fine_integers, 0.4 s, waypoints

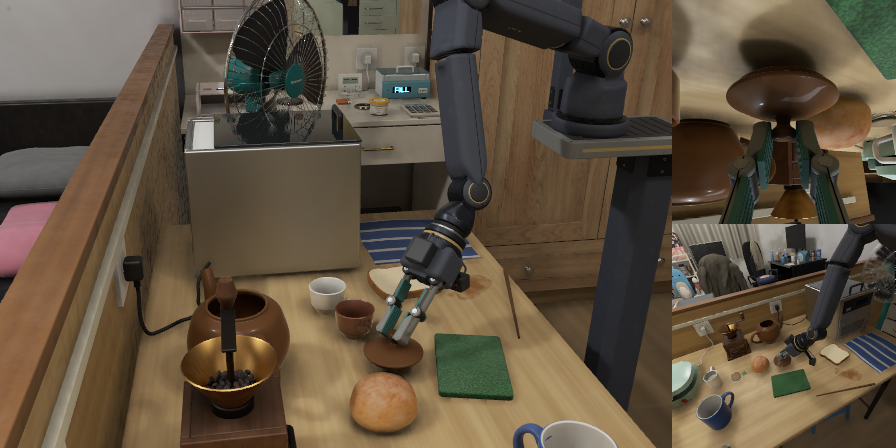R 540 315 63, 57 41 -71, -59 81 0, 18. Camera 761 1134 582, -15 -91 -39, -99 16 0
53998,31478,6287,-7403,22656,3018,1836

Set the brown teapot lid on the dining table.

53921,31416,4317,-7405,22686,3009,3553
